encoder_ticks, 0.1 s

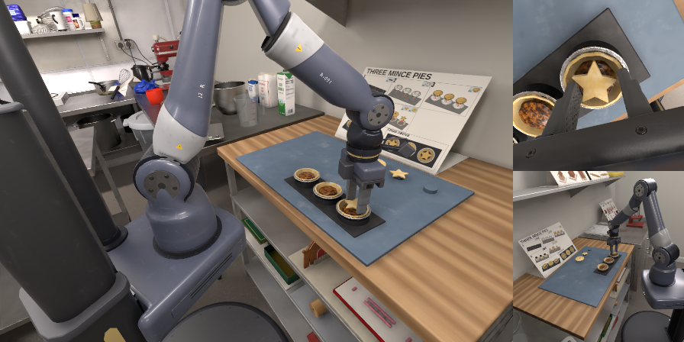R joints 50 33 98 0 50 -3, 322 -313 61, 0 0 -100, -73 -68 0, 43. Torso joints 517. Base. Camera -183 -424 437, 68 54 -49, 58 -81 -9
2618,2421,3158,2048,2616,2014,43,517,0,0,2048

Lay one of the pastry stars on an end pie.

2619,2427,3161,2048,2607,2014,42,517,0,0,2048
